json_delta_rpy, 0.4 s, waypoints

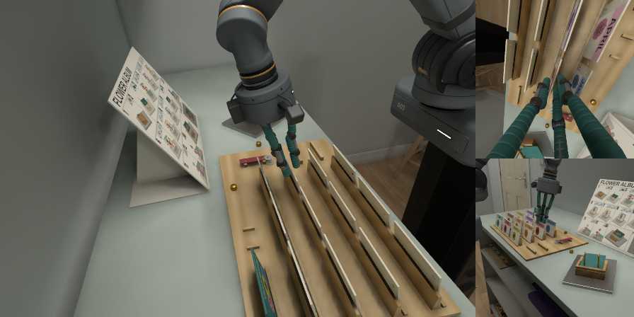R 451 40 84, -24 2 -97, 50 86 -11, 20. Camera 606 514 461, -9 -81 -58, -98 17 -9

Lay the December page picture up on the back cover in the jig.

{"arm": {"position": {"x": -2.0, "y": 0.4, "z": -4.0}, "rotation": {"roll": 0.0, "pitch": -0.4, "yaw": 0.0}}}
